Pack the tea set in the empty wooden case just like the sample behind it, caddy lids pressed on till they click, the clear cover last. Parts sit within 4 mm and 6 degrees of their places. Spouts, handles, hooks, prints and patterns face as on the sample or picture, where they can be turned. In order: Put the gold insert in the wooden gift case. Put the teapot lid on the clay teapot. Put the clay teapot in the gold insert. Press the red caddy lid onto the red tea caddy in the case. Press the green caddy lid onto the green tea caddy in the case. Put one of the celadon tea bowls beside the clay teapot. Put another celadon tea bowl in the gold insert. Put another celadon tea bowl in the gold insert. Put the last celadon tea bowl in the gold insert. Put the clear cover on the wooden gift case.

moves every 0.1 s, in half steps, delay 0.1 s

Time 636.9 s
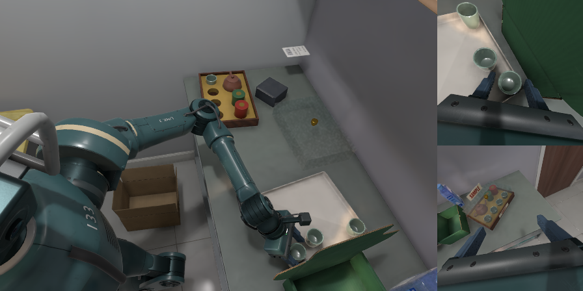C552 R528640189577564497496500400110e426623149 L560699312561577479467500406061e492647389

L500500500
L500500500500500500495
hold
L500500500500500500495
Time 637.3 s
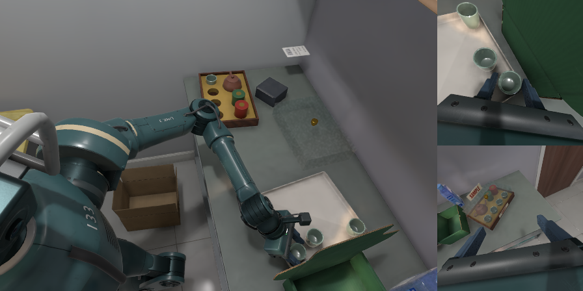C552 R528640189577564497496500400110e426623149 L560699312561577479467500406051e492647389

hold
L500500500500500500495
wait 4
L499482502
L497464507
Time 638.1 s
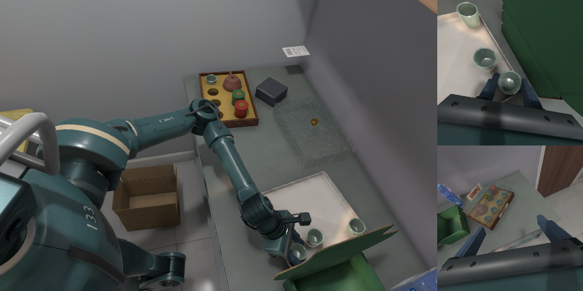C552 R528640189577564497496500400110e426623149 L560699312561577479467500406046e492647389

L490444529500494500500
L482434556500488500500
L472438581500482500500
L468450598500478500500e444460560
